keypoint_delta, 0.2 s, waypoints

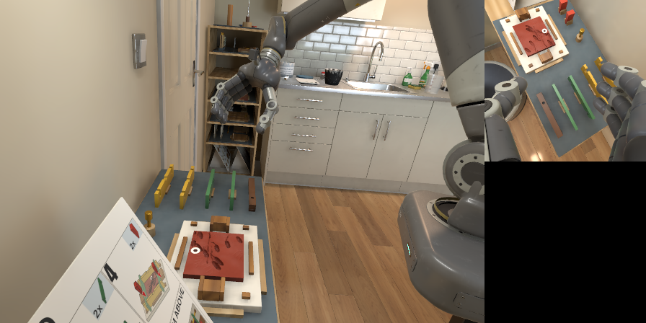R 10 217 784, -38 78 -50, -85 -7 52, 105, tips 0 -70 176, 30 59 178, 0 59 178, -30 59 178. Base. Camera 488, 3 40 92, 100 -8 0

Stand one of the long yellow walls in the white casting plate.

R459499509508513529527509485t500509499i500488500m500488500r500488500 B500500501
